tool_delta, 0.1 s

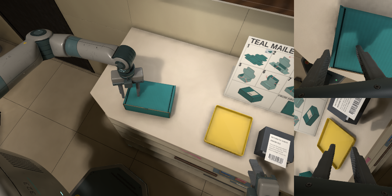R 304 779 99, 17 72 67, -2 68 -73, 36. L -151 850 447, -6 100 -6, 99 7 12, 59. Base. Camera 934, -8 89 44, 100 9 0

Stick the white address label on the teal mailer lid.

R557531493509512526500 L500500506502499500501 B500500500
